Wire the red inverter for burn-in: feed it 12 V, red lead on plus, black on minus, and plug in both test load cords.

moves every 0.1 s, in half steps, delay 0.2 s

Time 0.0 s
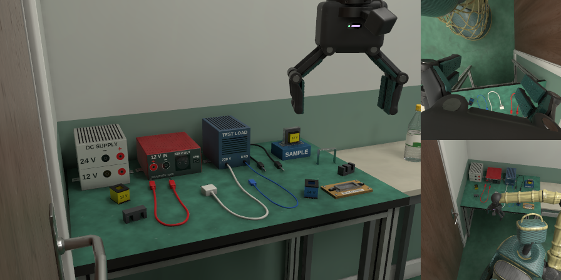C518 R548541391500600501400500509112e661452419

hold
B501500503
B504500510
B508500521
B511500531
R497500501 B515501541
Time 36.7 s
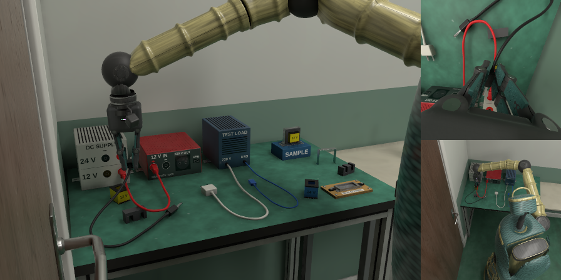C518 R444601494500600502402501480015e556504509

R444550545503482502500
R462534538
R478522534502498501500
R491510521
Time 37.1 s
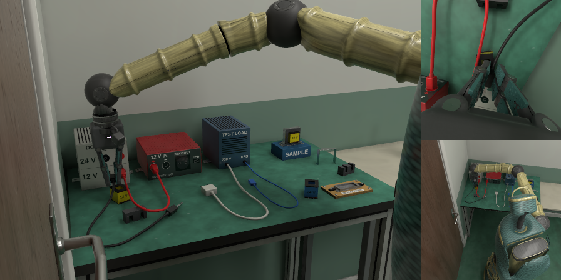C518 R431612502499600503406500467015e547519505

hold
R502500501502500501500
hold
hold
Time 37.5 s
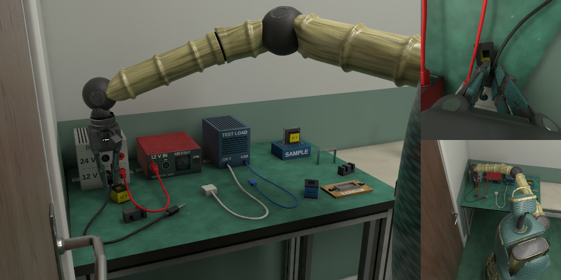C518 R430614504499600503406500467015e546521505

R499502504498500499500
R498502506496500499500
R495502509
R494502513
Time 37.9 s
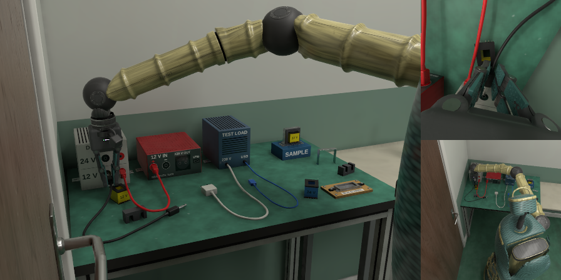C518 R430614505500600502406500467015e545522505

R493500515
R495500516
R497502513
hold
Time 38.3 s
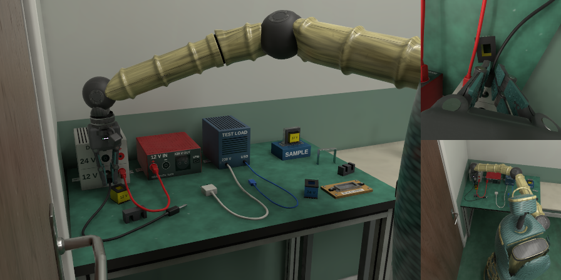C518 R429614508499600501406500467015e545524504

hold
R497502513
R494502523
R491502531
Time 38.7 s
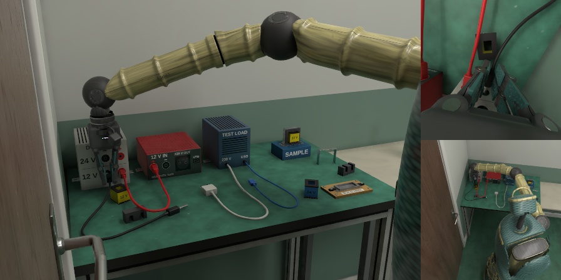C518 R428614509499600501406500467015e544525504

R491502534
R486502543
R484502552
R485502554
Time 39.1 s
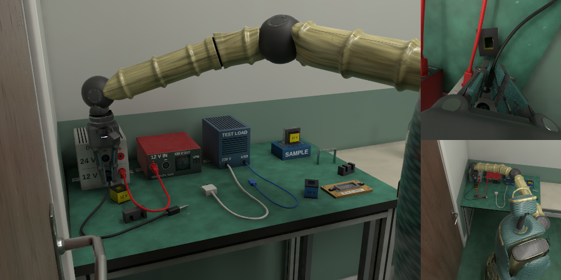C518 R428614510501600500406501467015e543527503

R489500542
R499504504503500500500 B500500500
hold
hold
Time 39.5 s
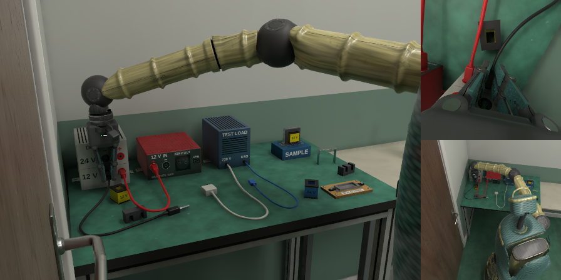C518 R427614513501600499406501466015e542529503

R499504504
R499504504500500500500
hold
R499502502
R500502500
R501500498
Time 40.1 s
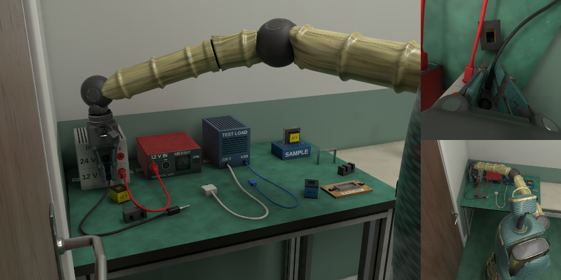C518 R427614513501600500406501466015e542528503

R503502497502500501500
R502504494502500504500
hold
R503502497500500500500
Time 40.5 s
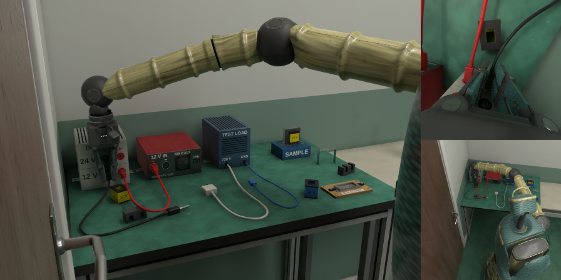C518 R427615513499600501406500466015e543527504

hold
hold
R501502496500500500517
hold
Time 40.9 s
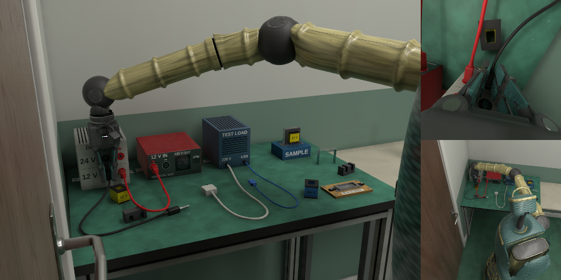C518 R427615513499600501406500466015e544527504

hold
hold
R501490498
R503472493
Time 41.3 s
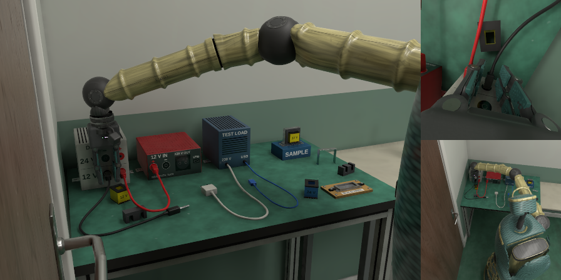C518 R427615513499600501406500466032e544527504

R508456486500506500500
R519446477500514500500
R531452471500522500500
R542472470500530500500
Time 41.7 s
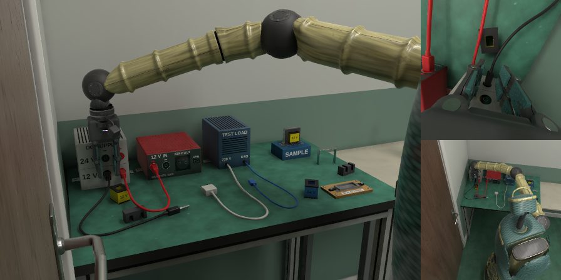C518 R429607510499600501404499471032e546521505

R548494469500536500500
R549502470500540497500e530458511
R547500471500540497500
R547498471500538500500
